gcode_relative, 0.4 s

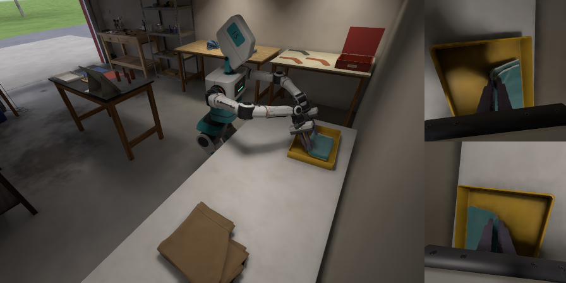R 675 -200 47, 49 -7 -87, -87 6 -49, 13. L 688 -20 47, 52 -7 -85, 85 -6 53, 9. Base. Camera 644 -1311 872, -40 69 -61, 88 46 -5

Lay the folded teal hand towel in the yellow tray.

T1 G91 G1 X-3.0 Y-0.1 Z-7.5 A0.8 B4.2 C0.1 S7.4
T2 G91 G1 X-2.4 Y0.4 Z-7.7 A0.4 B3.2 C0.0 S4.5
